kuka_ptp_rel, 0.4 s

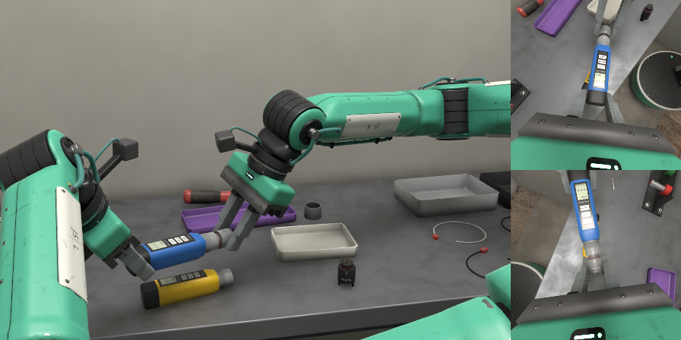R joints 74 30 -78 105 -117 71 -2, 621 -14 86, 36 34 -87, 92 -28 27, 27. L joints 59 32 -47 85 -92 89 -67, 661 135 97, -2 -57 -82, -95 27 -17, 34. Torso joints 578. Camera 136 578 469, 55 -76 -34, -81 -58 -1

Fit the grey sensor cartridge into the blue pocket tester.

R: PTP_REL {A1 0.10, A2 -0.62, A3 -0.04, A4 -0.51, A5 -0.08, A6 0.07, A7 0.10}
R: GRIP(0.3)
L: GRIP(0.0)
